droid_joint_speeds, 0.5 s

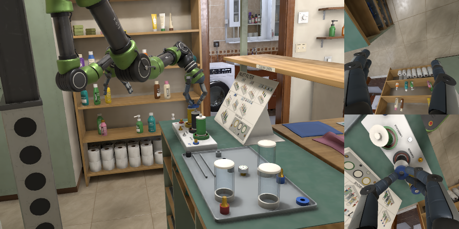R joints -35 27 73 -39 -91 -105, 584 42 1035, 0 0 -100, -71 70 0, 14, tips 0 -16 145, 12 16 147, -12 15 147. L joints 32 -6 120 -41 -113 -83, 344 462 1051, 17 10 -98, -78 62 -7, 126, tips 0 75 145, 12 -74 147, -12 -74 147. Torso joints 806. Base. Camera -96 -1131 1345, 42 87 -26, 90 -44 -5

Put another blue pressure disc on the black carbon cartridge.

[0.00, -0.01, -0.06, 0.00, 0.05, 0.04, 1.00, 0.000, 0.000, 0.000, 0.000, 0.000, 0.000, 0.000, 0.000, 0.000, 0.00, 0.00, 0.00, 0.00, 0.00, 0.00, 0.00, 0.000, 0.000, 0.000, 0.000, 0.000, 0.000, 0.000, 0.000, 0.000, 0.000, 0.000, 0.000, 0.000]
